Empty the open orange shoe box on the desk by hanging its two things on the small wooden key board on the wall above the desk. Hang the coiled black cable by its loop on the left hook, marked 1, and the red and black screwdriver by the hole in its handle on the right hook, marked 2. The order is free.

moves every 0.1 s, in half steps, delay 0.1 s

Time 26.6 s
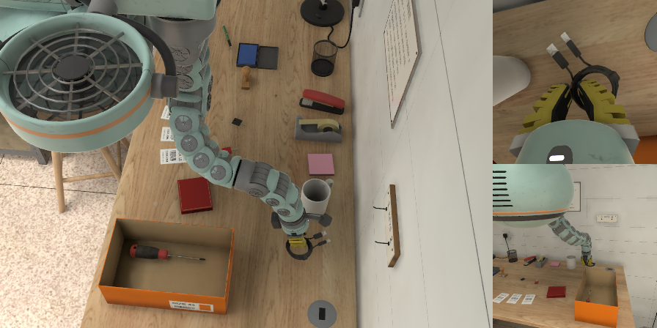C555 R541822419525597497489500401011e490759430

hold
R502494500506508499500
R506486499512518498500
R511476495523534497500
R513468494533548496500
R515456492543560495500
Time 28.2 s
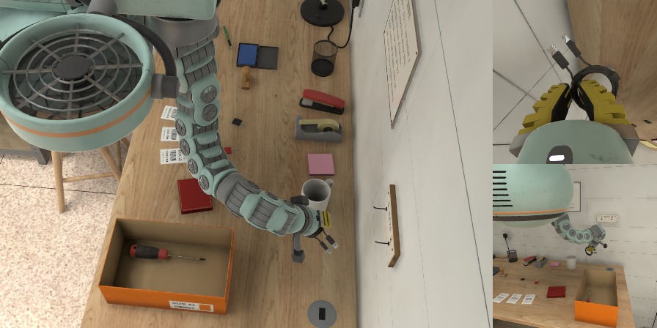C555 R551790412562570536421555529011e488756421

R511444479564558502500
R511444475566558500500
R510444473566556500500e491500495
R510444471568552501500
R512444471570550501500
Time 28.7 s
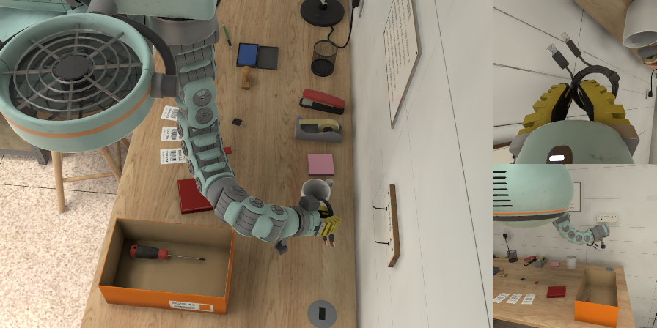C555 R553775406580549534452517586011e487755419

R510444469571548499500
R509444465571548497500
R509446463573546495500
R509446465573544495500
R509452465569540495500
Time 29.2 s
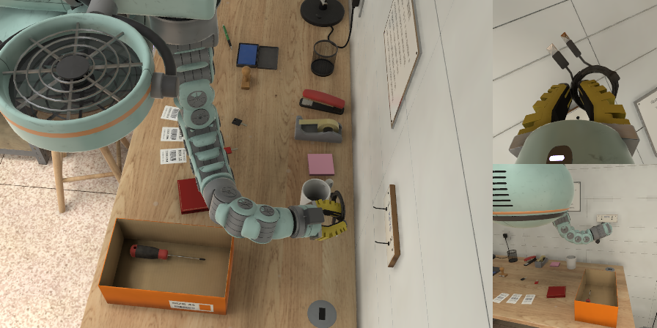C555 R556760397594527521492457590011e488755420

R506458467559534494500
R505470476543524493500
R502480486527514497500
R501492492514506498500
R501496496504502499500
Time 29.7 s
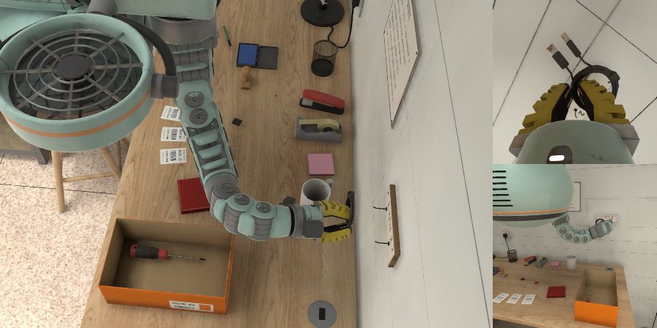C555 R557752391598517508508425565011e490755422

hold
hold
R512500498
R527498495
R539498495
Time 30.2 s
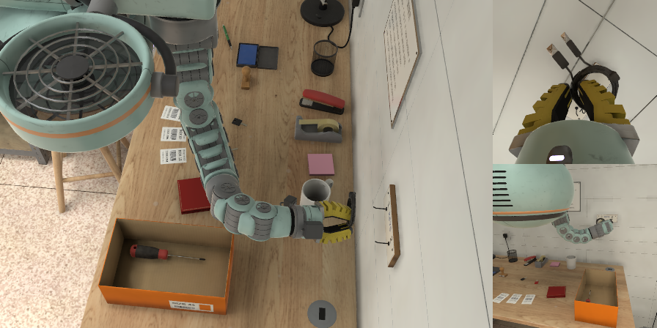C555 R558752390598517508508423564011e490754421

R541500495
R539502497
R535500496
R529502498
R522506499
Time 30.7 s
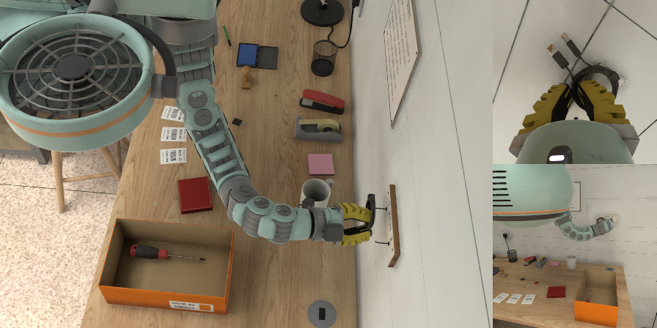C555 R569751388598516508508424564011e498752418

R514508500
R506508499
hold
R500500500
R500500500
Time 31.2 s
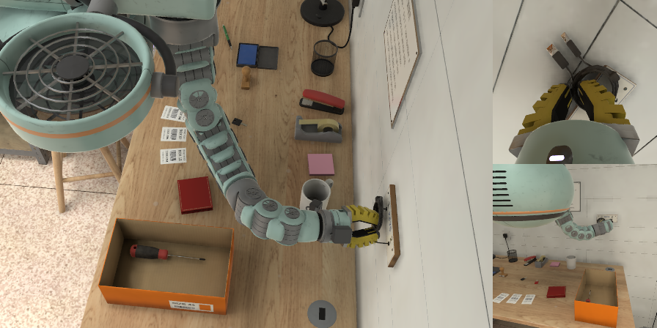C555 R571753388598517508508424564011e499752418

hold
R500500500500500500515
hold
hold
hold
hold
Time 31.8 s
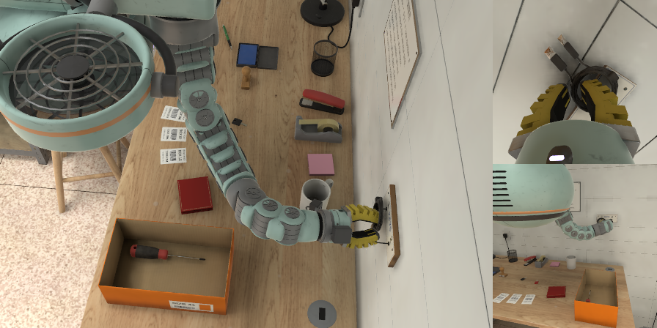C555 R571753388598517508508424564025e499752418

hold
hold
hold
hold
hold
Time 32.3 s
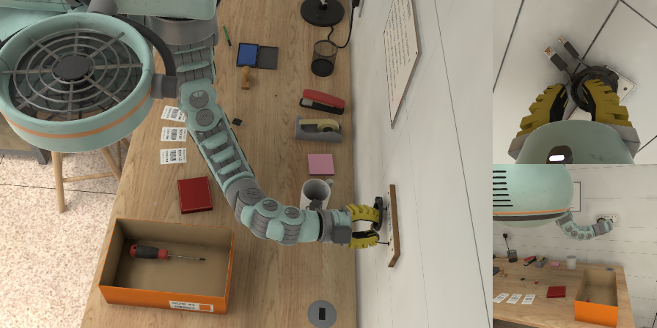C555 R571753388598517508508424564024e499752418

hold
hold
hold
hold
hold
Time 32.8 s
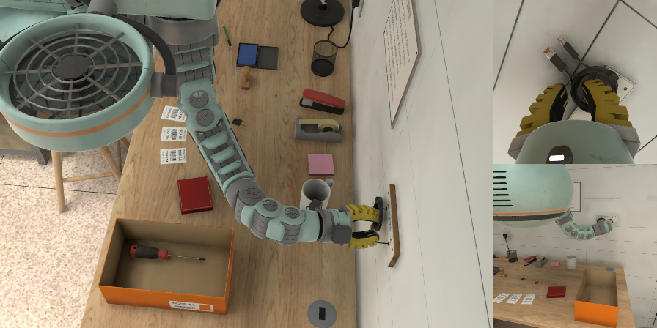C555 R571753388598517508508424564024e499752418

R496500499
R488502500
R471504502498498502500
R459508503494496503503
R449520504481492506500
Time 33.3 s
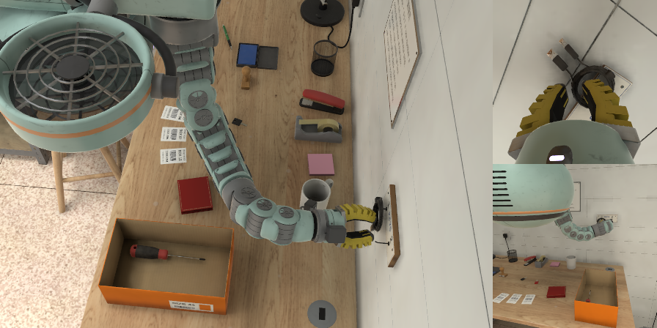C555 R567753388598517508508425565024e497753419

R443532501465488508505
R441544501448482511500
R446552497435478516500
R446558495429472517500
R444562495427468519504
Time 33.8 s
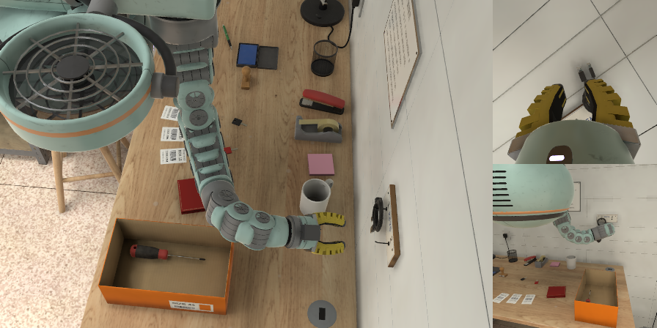C555 R553764389594532511503459591031e487755418

R442562495427466519500
R440560492429464519500
R437558490433462520500
R431556489435458522505
R425554488436454524500
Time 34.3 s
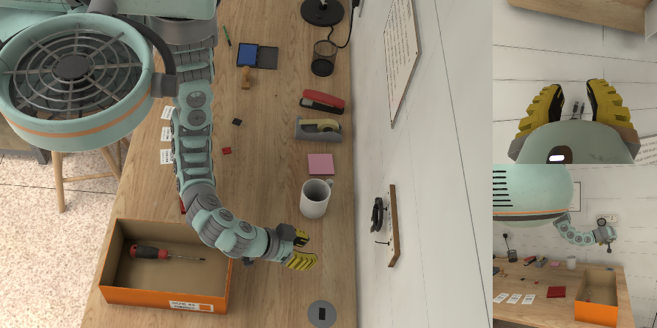C555 R537780387582556512473519594040e477755417

R419552488440452527500
R413548489444450529500
R406544492448446532500
R400542497451444534500
R395540501455442533500
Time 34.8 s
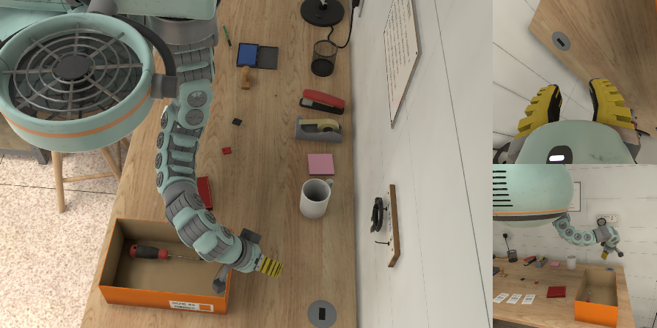C555 R513793385558581509428546552043e466752416

R390540508462438531500
R387538514466434530500e449480518
R390540522474430527500
R395544529481428526500
R403544532489426523500
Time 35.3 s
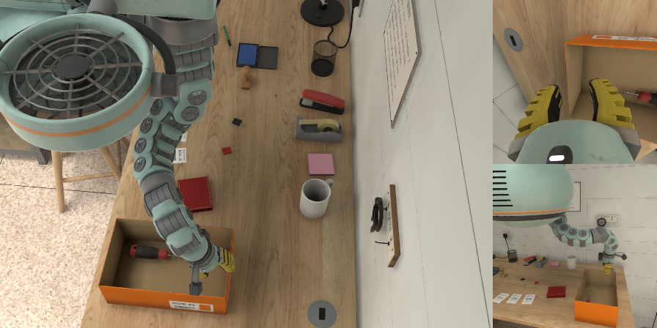C555 R484803389529595508406530487043e453748421

R409544537495422524500
R415538537499420522500
R418534538505422521500
R423528536510422519500e495506511
R426524539512422520500
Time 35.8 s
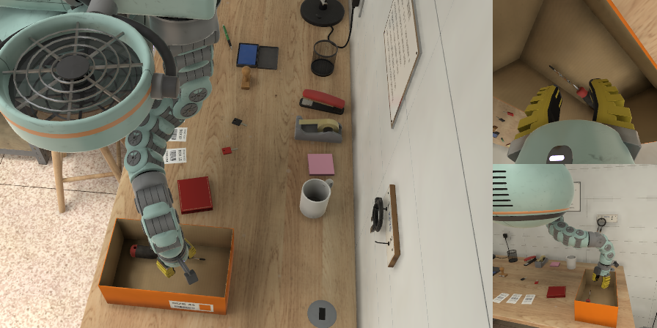C555 R458814399498598519439514422043e448748425

R435518536512430518500
R444514531512438516500e496508518
R459510521511456511500
R476506515507472507500
R489502507
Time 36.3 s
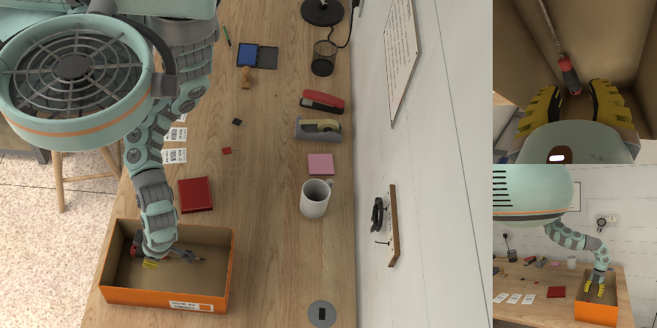C555 R446818406477595522479518404043e447749429

hold
R500498498500500500500
hold
R500502500
R499514508500498500500
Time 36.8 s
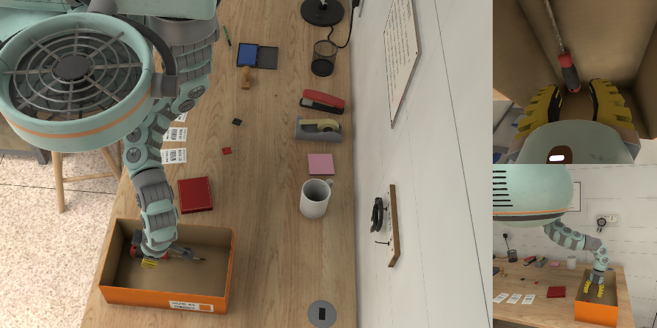C555 R445818407476594522482518403043e446749429

R498526516500496500500
R495540522500496500500
R493546523500496500500
R491540521
R494532513
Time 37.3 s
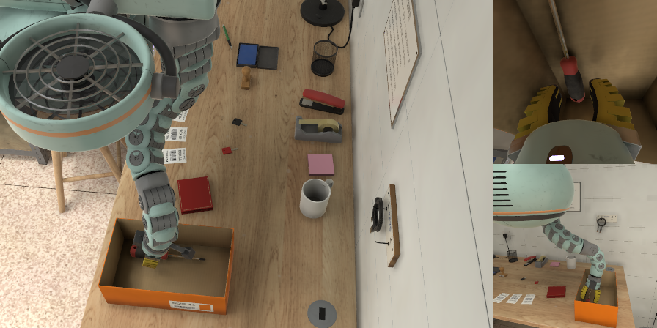C555 R444827411475594522485518403043e447753432

R493528509
R493528509
R495524507
R495518507
hold
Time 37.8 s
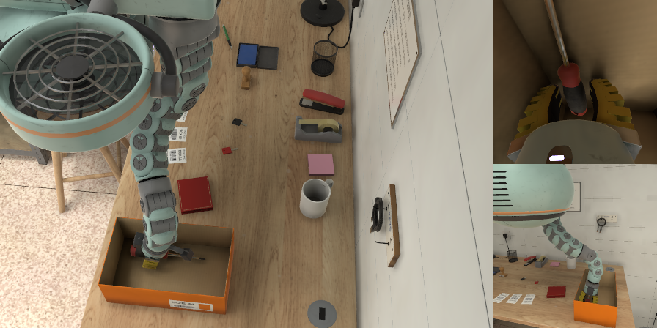C555 R442834414475594521485518403043e449757433

hold
R500502502500500500490
R500502502500500500490
R500502502500500500490
hold
